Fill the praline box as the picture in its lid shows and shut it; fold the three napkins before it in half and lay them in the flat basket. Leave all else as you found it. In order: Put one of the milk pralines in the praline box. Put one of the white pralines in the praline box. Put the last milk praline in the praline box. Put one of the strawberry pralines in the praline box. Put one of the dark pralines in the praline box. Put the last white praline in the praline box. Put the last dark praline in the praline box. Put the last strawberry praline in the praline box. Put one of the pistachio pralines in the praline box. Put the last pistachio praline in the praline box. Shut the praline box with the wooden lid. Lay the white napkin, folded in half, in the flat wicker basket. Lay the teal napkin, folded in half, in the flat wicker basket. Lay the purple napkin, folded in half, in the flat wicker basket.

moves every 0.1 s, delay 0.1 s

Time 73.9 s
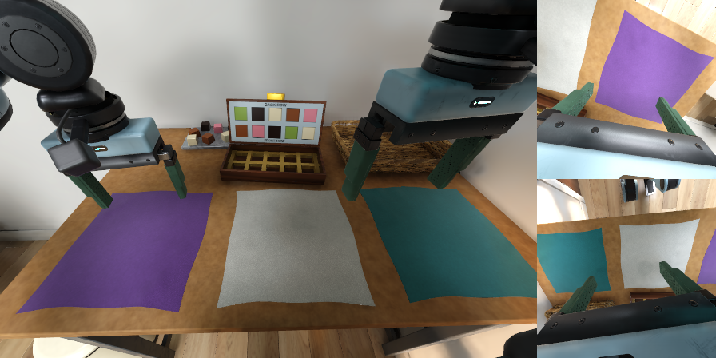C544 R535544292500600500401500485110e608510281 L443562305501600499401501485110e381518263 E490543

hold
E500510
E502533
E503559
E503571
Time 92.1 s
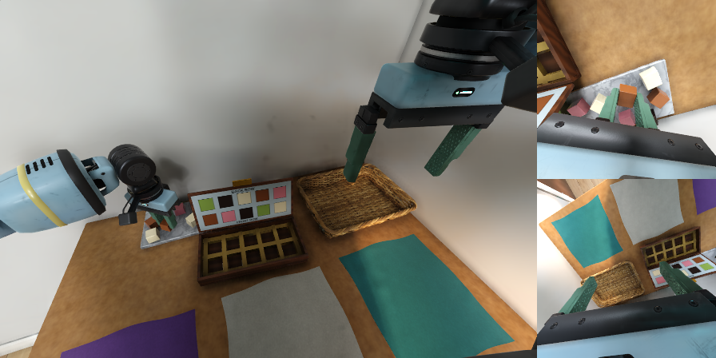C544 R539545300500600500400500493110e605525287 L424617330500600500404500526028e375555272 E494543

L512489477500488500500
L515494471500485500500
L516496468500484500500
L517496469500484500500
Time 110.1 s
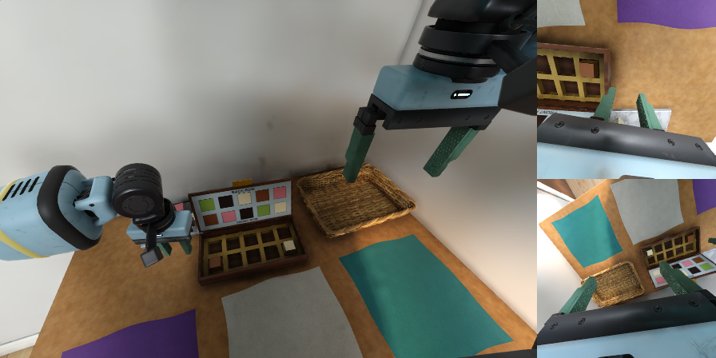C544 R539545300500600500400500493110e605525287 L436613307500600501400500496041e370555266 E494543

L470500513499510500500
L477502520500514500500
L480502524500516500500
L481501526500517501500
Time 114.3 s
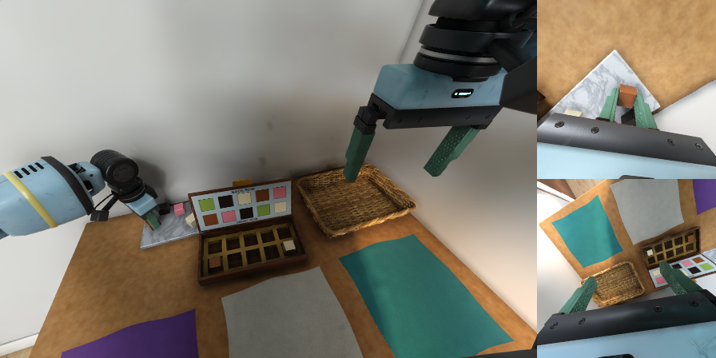C544 R538545300500600500400500493110e605525287 L408624337500600500419500558028e374557270 E494543

L500478497500499500500
L503479493500496500500
L507485487500493500500
L511490482500488500500
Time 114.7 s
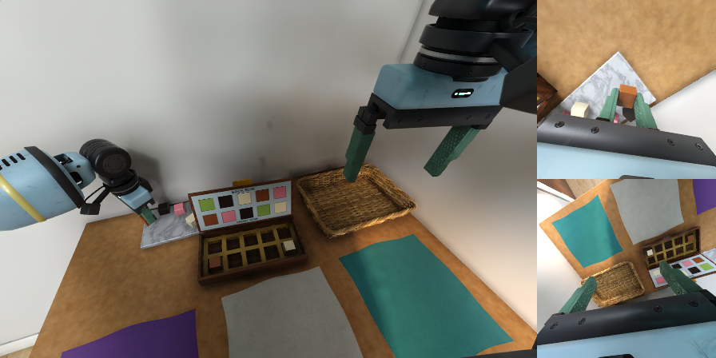C544 R538545300500600500400500493110e605525287 L409616334500600500417500555028e371554268 E494543

L515494478500485500500
L516497476500484500500
L516498476500484500500e494497493
L516498476500483500500
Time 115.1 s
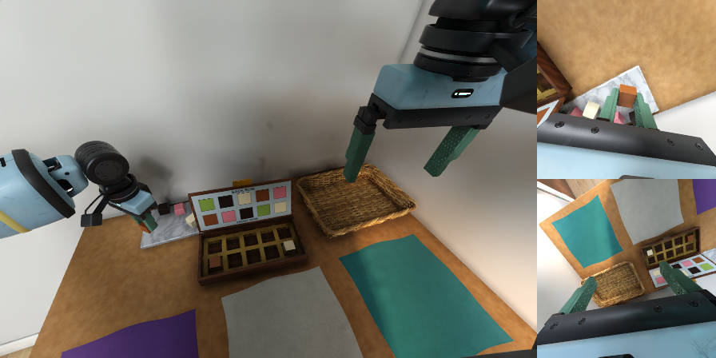C544 R538545300500600500400500493110e605525287 L414614325499600500407499538028e369554265 E494543

L517497476500483500500
L516498476499484500500
L516498476499484499500
L518498478500483499500
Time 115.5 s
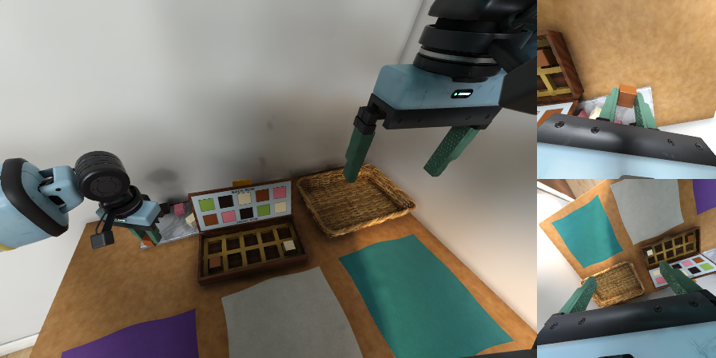C544 R538545300500600500400500493110e605525287 L422613313499600500401499510028e366554262 E494543

L521498483500485500500
L529499494500490500500
L537500504500495500500e520500525
L541500510500497500500
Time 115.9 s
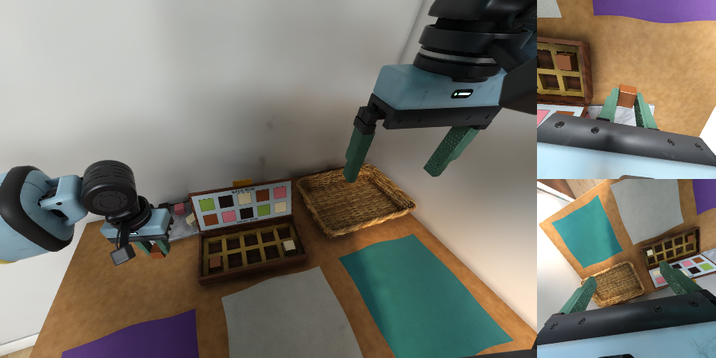C544 R539545300500600500400500493110e605525287 L433612308500600500400500491028e371555268 E494543

L543500512
L543501512500498499500
L542501512500498499500
L542500512500498500500
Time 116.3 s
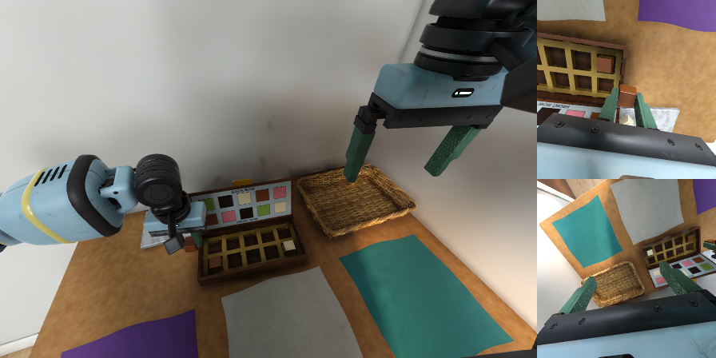C544 R538545300500600500400500493110e605525287 L452612312500600499401500488028e386556280 E494543

L543500512501498500500e538500523
L543501512501498500500e538499520
L543501513500498499500e540501518
L542501512500497499500e540502515
